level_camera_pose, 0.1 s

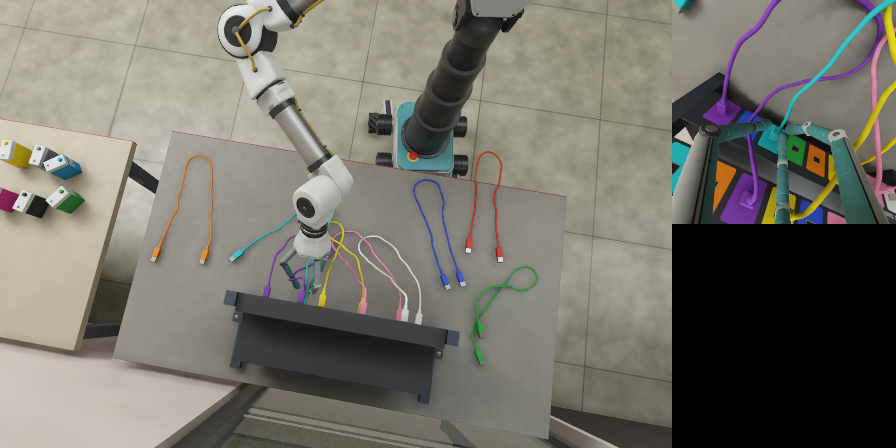R -72 1129 65, -10 81 -58, 98 -1 -17, 16, tips 0 -28 199, 8 4 199, -6 1 199. Base. Camera 1218, 0 98 20, 100 0 0
R482782266490581442598499483016t500500500i500500500m500500500 B500500500

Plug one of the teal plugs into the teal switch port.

R483772273491581442599499483015m502499498
